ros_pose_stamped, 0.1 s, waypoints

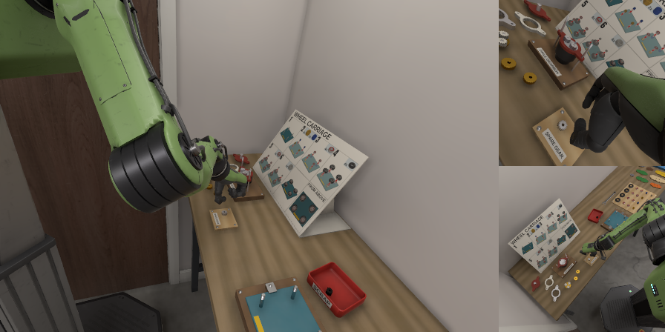R 295 -357 65, 1 -2 -100, 93 -38 2, 10, tips 18 29 106, 17 65 108, 7 43 74, -10 41 66. Base. Camera -287 -607 533, 83 28 -47, 38 -92 12
pose: {position: {x: 0.2950, y: -0.3573, z: 0.0647}, orientation: {x: 0.831, y: 0.557, z: 0.000, w: 0.010}}
gripper: {position: 0.0101}
thumb: {thumb_x: 0.0177, thumb_y: 0.0290, thumb_z: 0.1061}
index: {index_x: 0.0174, index_y: 0.0651, index_z: 0.1080}
middle: {middle_x: 0.0065, middle_y: 0.0430, middle_z: 0.0737}
ring: {ring_x: -0.0100, ring_y: 0.0407, ring_z: 0.0657}
base: {forward: 0.0000, left: 0.0000, turn_left: 0.000}

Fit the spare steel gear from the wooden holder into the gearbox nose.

pose: {position: {x: 0.2939, y: -0.3521, z: 0.0303}, orientation: {x: 0.830, y: 0.557, z: 0.000, w: 0.008}}
gripper: {position: 0.0105}
thumb: {thumb_x: 0.0176, thumb_y: 0.0283, thumb_z: 0.1061}
index: {index_x: 0.0172, index_y: 0.0650, index_z: 0.1080}
middle: {middle_x: 0.0065, middle_y: 0.0431, middle_z: 0.0739}
ring: {ring_x: -0.0100, ring_y: 0.0407, ring_z: 0.0658}
base: {forward: 0.0000, left: 0.0000, turn_left: -0.001}
